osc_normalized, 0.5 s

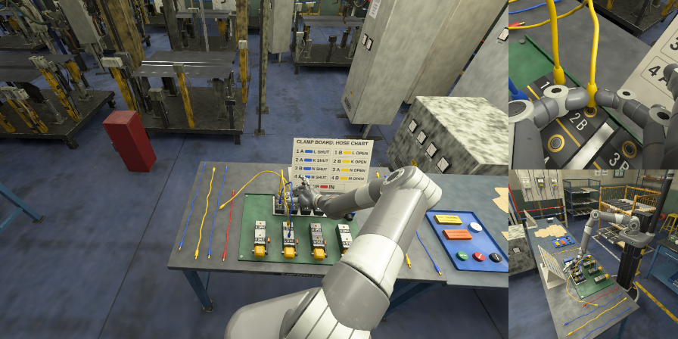R 700 -215 89, 80 36 -47, 45 -89 9, 5, tips 0 -17 159, 30 94 176, 0 11 162, -30 95 176. Base. Head -13 45. Camera 19 139 995, 69 -16 -71, -22 -97 0

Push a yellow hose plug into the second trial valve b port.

[-0.099, -0.055, -0.003, 0.000, 0.000, 0.000, 1.00, 0.000, 0.000, 0.000, 0.000, 0.000, 0.000, 0.000, 0.000, 0.000, 0.000, 0.000, 0.000, 0.001, 0.000, 0.002, 0.000, 0.000]
